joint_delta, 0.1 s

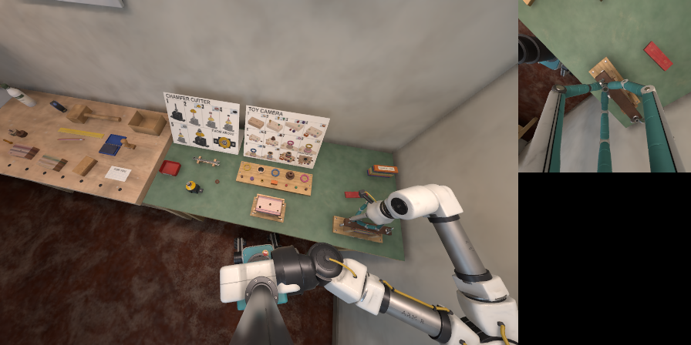R joints 78 130 -53 132 -66 99 -84, 178 -437 1033, 1 -1 -100, 2 -100 1, 11, tips 0 -11 199, 11 7 199, -10 6 199. Torso joints 281. Base. Head -8 66. Camera 114 -17 1783, 41 -5 -91, -13 -99 0

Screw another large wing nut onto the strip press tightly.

R504506498503507505494489t500505499i488494496m508498497 B500500500
